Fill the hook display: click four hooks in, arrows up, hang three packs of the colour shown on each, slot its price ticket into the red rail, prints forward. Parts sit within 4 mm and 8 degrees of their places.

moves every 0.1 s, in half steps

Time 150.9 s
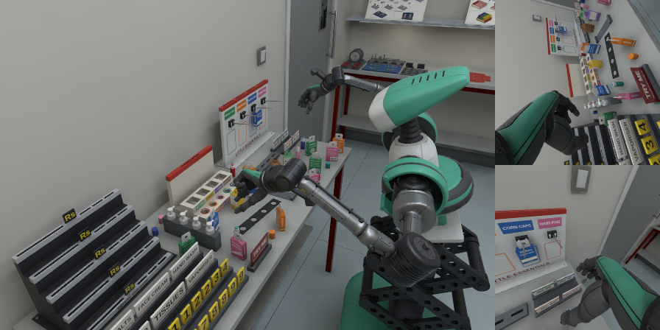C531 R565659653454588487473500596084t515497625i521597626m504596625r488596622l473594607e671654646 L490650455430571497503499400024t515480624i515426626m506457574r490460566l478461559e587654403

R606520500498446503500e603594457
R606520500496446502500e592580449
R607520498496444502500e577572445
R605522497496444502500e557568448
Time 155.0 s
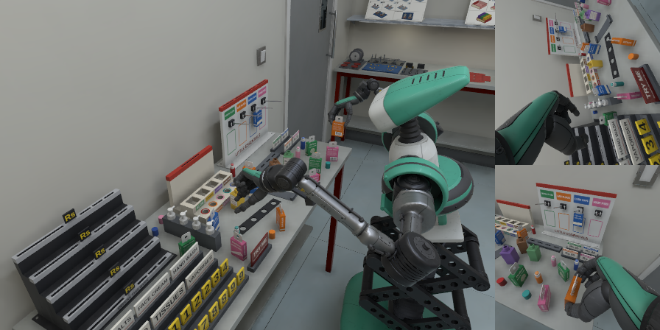C531 R599672640473587458414498551047t515514624i521576625m504576625r488570622l473572609e698682627 L490650455430571497503499400024t515480624i515426626m506457574r490460566l478461559e587654403

R424468485498546499500
R409482481501556498500e460442550
R401490478501562498500e437432560
R397492477500564500500
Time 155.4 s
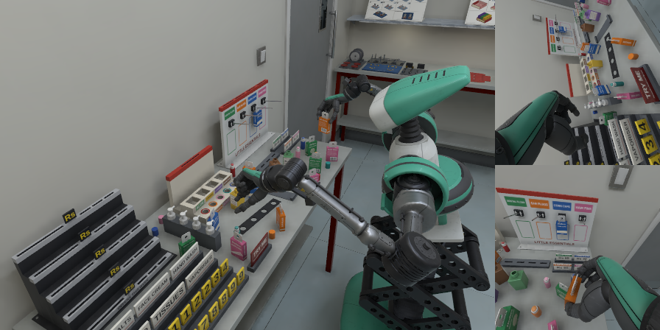C531 R581667636460587470439499579047t515514624i521576625m504576625r488570622l473572609e689669637 L490650455430571497503499400024t515480624i515426626m506457574r490460566l478461559e587653403

R395494476502564501500
R394490477503564502500
R395492476502564501500e343394529
R396492479500564500500
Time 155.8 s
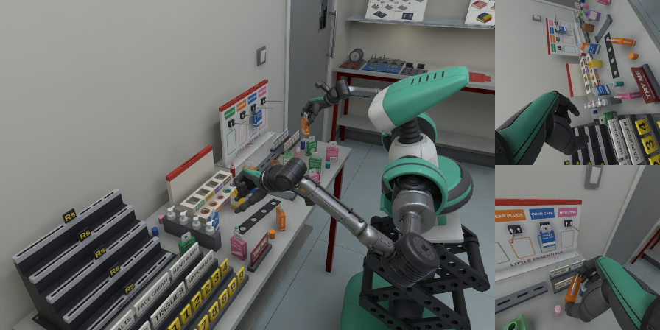C531 R558665631451586490479499598047t515514624i521576625m504576625r488570622l473572609e662649647 L490650455430571497503499400024t515480624i515426626m506457574r490460566l478461559e587654403

R394488477502564501500
R393492476502564501500
R391492475502562501500e335434433
R394492477502558501500e354432411
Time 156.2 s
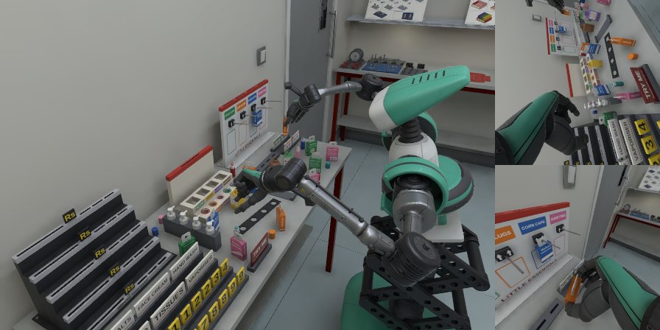C531 R536664627451586512524500597047t515514624i521576625m504576625r488570622l473572609e626633638 L489650455430571497503499400024t515480624i515426626m506457574r490460566l478461559e587654403

R401492485502552501500e376438398
R416492494503538502500e405458407
R432498504502526501500e430488430
R454498511500512503500
